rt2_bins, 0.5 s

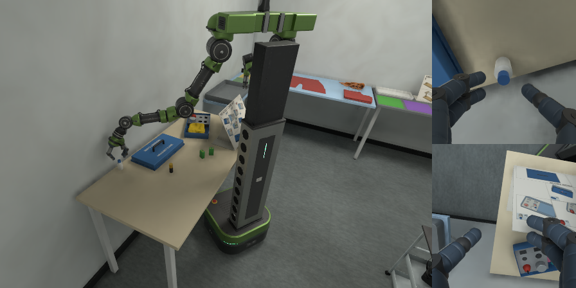R 443 -263 340, 0 0 -100, -76 65 0, 57, tips 0 -37 145, 12 36 146, -12 36 147. L 236 801 102, 7 5 -100, -21 98 3, 44, tips 0 31 145, 12 -31 147, -12 -30 146. Base. Camera -1053 897 1014, 71 -43 -56, -49 -87 6

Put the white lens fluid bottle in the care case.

0 128 128 128 128 128 128 139 128 128 128 128 128 128 128 128 128 129 129 118 128 128 128 164 128 128 128 128 128 128 128 128 128 128 128 128
